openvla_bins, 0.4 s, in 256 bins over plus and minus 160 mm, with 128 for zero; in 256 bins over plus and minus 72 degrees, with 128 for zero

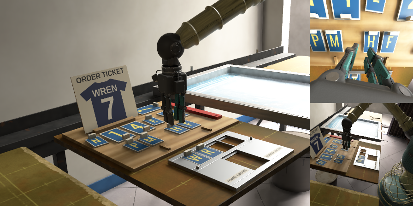R 63 46 1177, 6 95 30, 89 -19 42, 27. Base. Camera 471, -5 -95 -30

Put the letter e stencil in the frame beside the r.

104 117 168 125 71 110 62 128 128 128
